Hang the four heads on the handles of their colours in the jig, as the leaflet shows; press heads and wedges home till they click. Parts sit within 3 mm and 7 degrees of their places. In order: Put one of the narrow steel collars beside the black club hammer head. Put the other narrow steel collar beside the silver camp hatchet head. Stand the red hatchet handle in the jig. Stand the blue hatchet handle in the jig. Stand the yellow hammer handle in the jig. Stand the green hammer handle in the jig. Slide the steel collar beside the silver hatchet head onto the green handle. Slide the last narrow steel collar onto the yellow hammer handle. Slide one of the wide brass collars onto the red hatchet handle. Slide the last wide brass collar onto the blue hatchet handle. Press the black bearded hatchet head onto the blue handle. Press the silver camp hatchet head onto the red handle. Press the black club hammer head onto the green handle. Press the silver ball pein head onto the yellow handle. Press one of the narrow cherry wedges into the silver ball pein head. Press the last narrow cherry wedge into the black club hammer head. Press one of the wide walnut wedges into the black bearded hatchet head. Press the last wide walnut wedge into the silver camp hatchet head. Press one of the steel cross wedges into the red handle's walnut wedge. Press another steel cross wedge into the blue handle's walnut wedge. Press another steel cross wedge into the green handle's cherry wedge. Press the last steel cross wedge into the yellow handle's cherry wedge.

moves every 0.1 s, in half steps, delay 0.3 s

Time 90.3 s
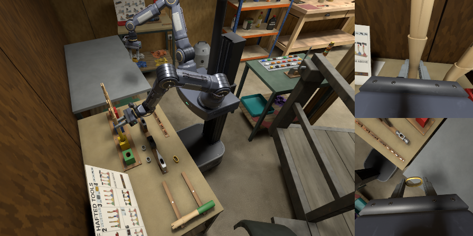C547 R414667555495599484405500532047e487576576 L400697417414527457455499589024e484613421

hold
L502500500
hold
hold
L504514499
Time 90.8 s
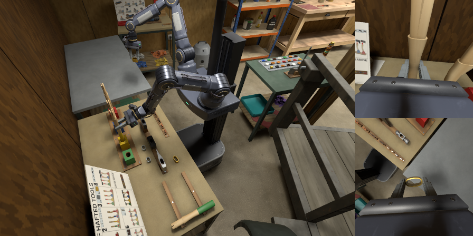C547 R414667555495599484405500532047e487576576 L400700416414527457455499589024e483615421

L504528499
L502538500
L502538500
L502534500
L502528500
L502520500
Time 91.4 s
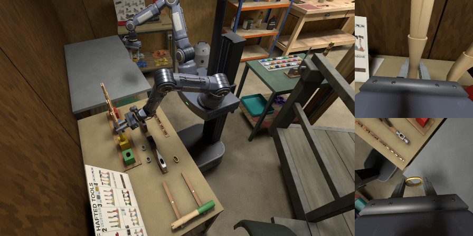C547 R414667555495599484405500532047e487576576 L400707416414527457455499589024e480621421

L504514499
hold
hold
L502500500500500500522
hold
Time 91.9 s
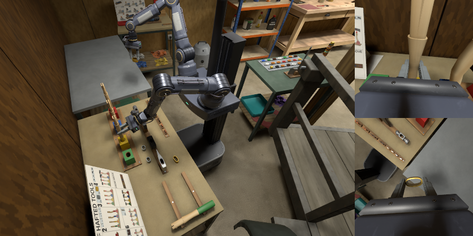C547 R414667555495599484405500532047e487576576 L401713416414527457455499589024e478626421

hold
hold
hold
hold
hold
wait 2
